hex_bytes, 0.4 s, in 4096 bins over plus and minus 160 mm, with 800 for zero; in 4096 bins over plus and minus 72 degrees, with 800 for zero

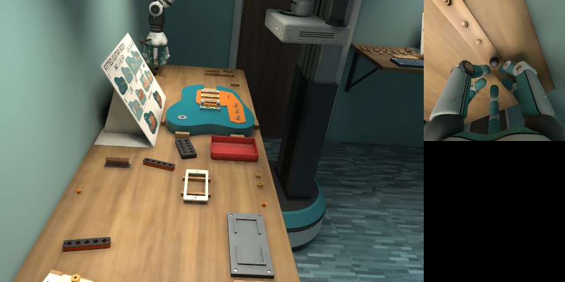R -229 532 1691, -1 100 0, -3 0 100, 34, tips 0 -25 147, 24 -7 147, 14 20 146, -15 20 147, -24 -7 146. Base. Camera 600, 4 49 87, 100 -7 0

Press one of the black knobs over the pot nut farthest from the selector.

86976D998800800800C96800800800800800800800800800800800800800800800800800800
